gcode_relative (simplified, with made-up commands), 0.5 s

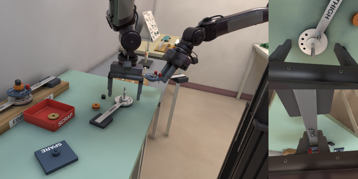R 259 -112 923, 38 43 -82, -75 67 0, 18. L 377 16 877, 0 0 -100, 97 23 0, 96. Base. Camera 173 656 1224, 23 -87 -43, -95 -30 11

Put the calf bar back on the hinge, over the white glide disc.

T1 G91 G1 X1.5 Y1.1 Z0.2 A0.0 B0.0 C0.3 S0.0
T2 G91 G1 X0.0 Y3.9 Z68.6 A-0.1 B0.0 C14.2 S96.1
